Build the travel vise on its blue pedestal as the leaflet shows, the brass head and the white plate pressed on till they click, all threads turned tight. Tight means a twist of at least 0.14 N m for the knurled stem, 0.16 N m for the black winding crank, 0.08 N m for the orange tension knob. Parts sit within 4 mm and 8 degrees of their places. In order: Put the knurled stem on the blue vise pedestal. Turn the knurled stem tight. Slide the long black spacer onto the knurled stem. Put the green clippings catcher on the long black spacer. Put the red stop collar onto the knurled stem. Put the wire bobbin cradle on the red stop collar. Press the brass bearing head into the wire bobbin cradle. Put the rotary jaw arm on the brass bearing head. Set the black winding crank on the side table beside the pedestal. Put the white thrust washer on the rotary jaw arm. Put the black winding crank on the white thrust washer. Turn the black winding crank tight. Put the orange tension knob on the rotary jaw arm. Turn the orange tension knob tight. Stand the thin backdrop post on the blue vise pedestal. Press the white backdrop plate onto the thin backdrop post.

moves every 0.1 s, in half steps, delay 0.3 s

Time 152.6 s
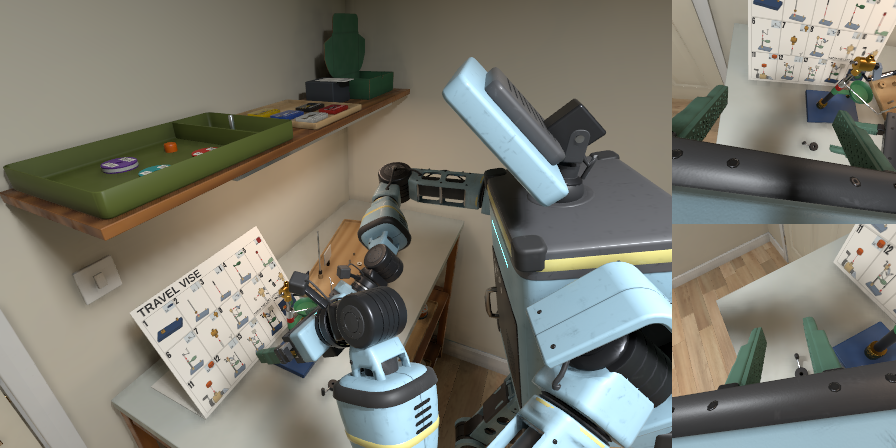C528 R483644391435556449436496577040e538594493 L470614362437561548561500579110e524642293

R489428587498514500500e550454558
R495444592498514498500e556462559
R497454589498514498500e557470553
R498468572498510498500e547480541
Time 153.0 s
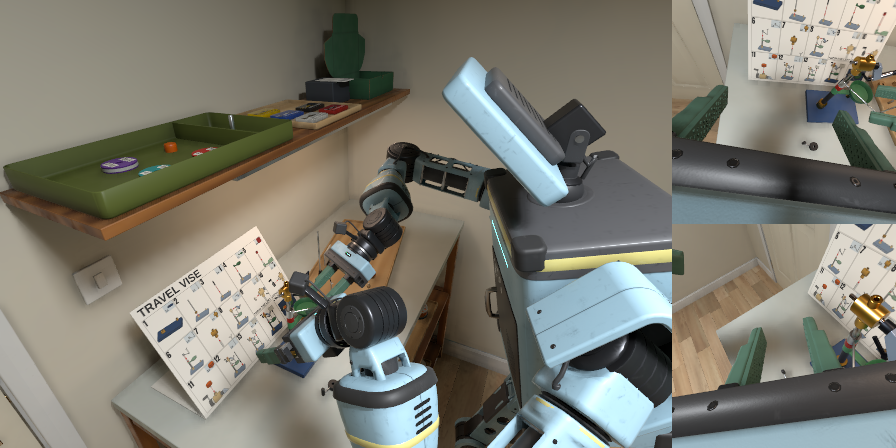C528 R480624405428552454445497583040e546582504 L470614362437561548561500579110e524642293

R497476550498506498500
R498492528500504498500
hold
R500500500
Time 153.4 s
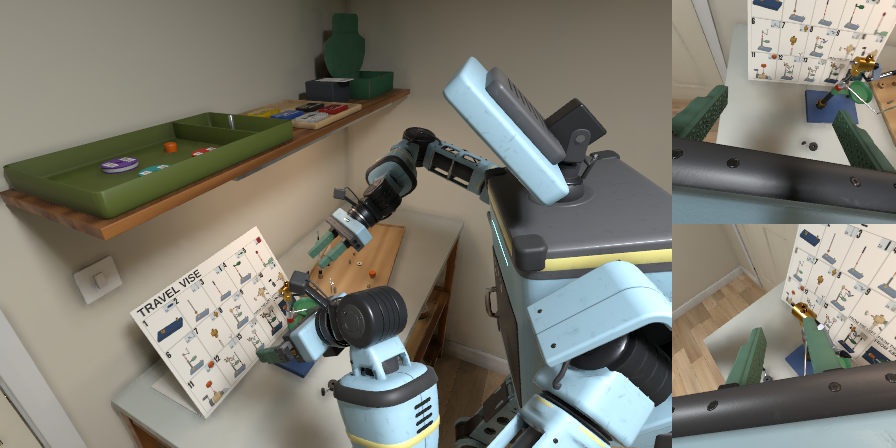C528 R479614423425552460452500588040e557577513 L470614362437562548561500579110e524642293

L500500500
hold
B500497496
B500493488
B499487478
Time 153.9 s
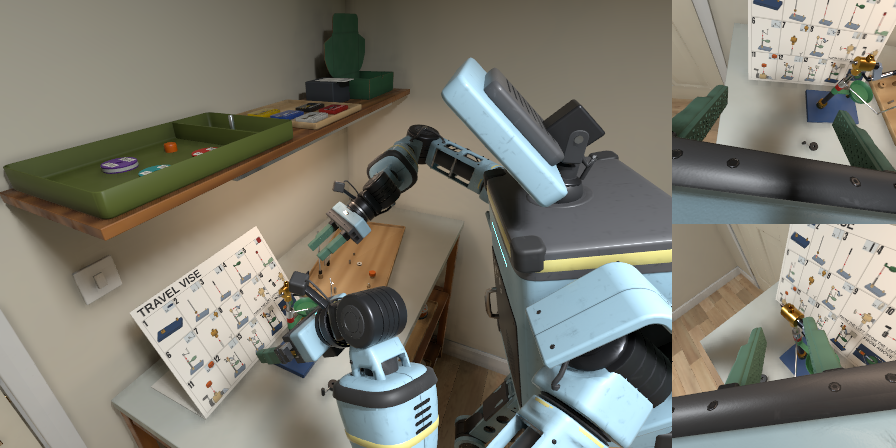C528 R479613425425553461453500588040e558577514 L470614362437561548561500579110e524642293

B499481470
B499477463
B498473457
B498470451
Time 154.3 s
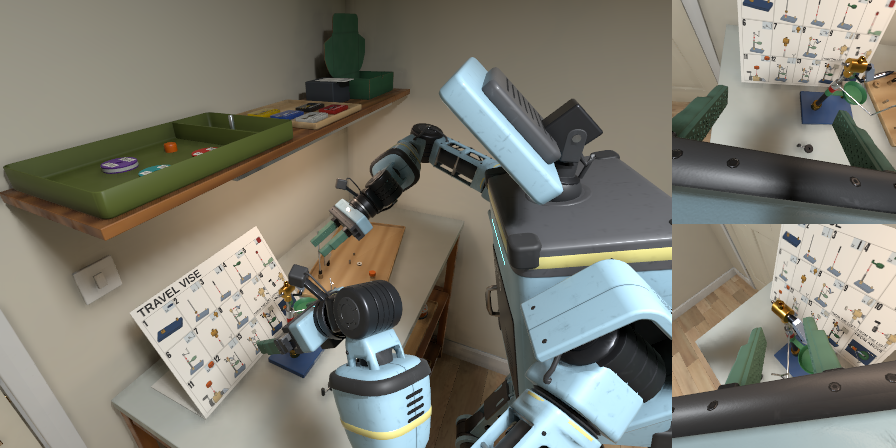C528 R482613434423553464458499591040e566577521 L470614371440561551564500577110e519642303

B498467447
B497466444
B497465443
B497464442
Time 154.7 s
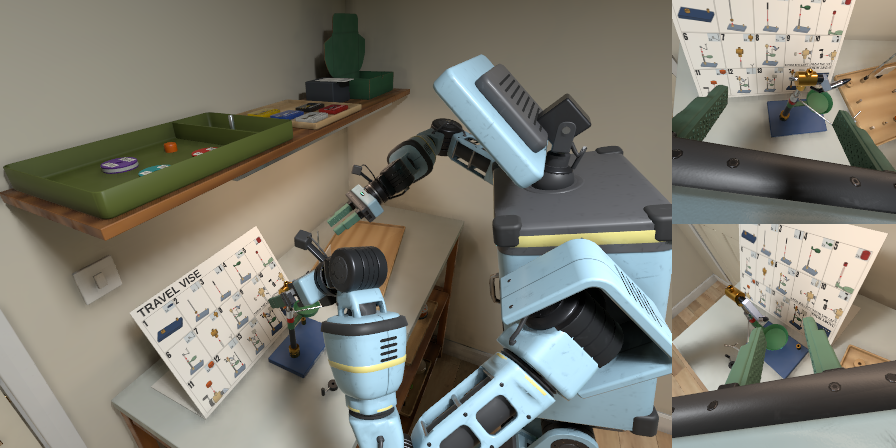C528 R493613462419553475471499596040e590577538 L473614402447561559574500567110e512642328

B497465444
B497467446
B498469449
B498472455
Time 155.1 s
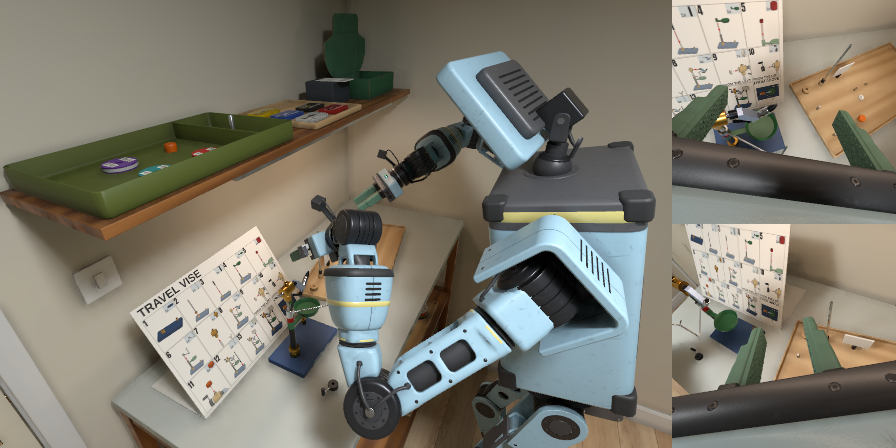C528 R513613495416553490488500599040e622577553 L482614440458562567585500553110e508642360

B498476461
B499481468
B500486476
B500490484
